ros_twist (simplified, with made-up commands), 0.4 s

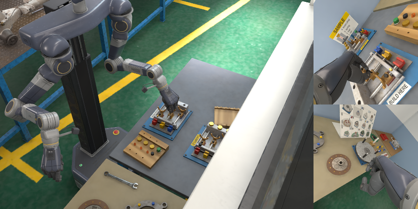R 356 -521 222, 0 0 -100, 67 -75 0, 10, tips 18 29 106, 18 65 108, 6 43 74, -10 40 66, -21 39 59. L 427 164 71, 6 9 -99, -98 21 -4, 0, tips 15 -37 124, 16 -56 125, 7 -45 63, -10 -42 57, -22 -41 52. Base. Camera 1122 -849 1358, -43 55 -71, 80 60 -2

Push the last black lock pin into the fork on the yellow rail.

right_twist: {linear: {x: -0.001, y: 0.000, z: 0.000}, angular: {x: 0.00, y: 0.00, z: 0.00}}
right_gripper: {position: 0.010}
right_thumb: {thumb_x: 0.000, thumb_y: 0.000, thumb_z: 0.000}
right_index: {index_x: 0.000, index_y: 0.000, index_z: 0.000}
right_middle: {middle_x: 0.000, middle_y: 0.000, middle_z: 0.000}
right_ring: {ring_x: 0.000, ring_y: 0.000, ring_z: 0.000}
right_little: {little_x: 0.000, little_y: 0.000, little_z: 0.000}
left_twist: {linear: {x: 0.000, y: -0.002, z: -0.023}, angular: {x: 0.00, y: 0.00, z: 0.00}}
left_gripper: {position: 0.000}
left_thumb: {thumb_x: 0.000, thumb_y: 0.000, thumb_z: 0.000}
left_index: {index_x: 0.000, index_y: 0.003, index_z: 0.000}
left_middle: {middle_x: 0.000, middle_y: 0.000, middle_z: 0.000}
left_ring: {ring_x: 0.000, ring_y: -0.002, ring_z: -0.001}
left_little: {little_x: 0.000, little_y: 0.000, little_z: 0.000}
cmd_vel: {linear: {x: 0.000, y: 0.000}, angular: {z: 0.000}}
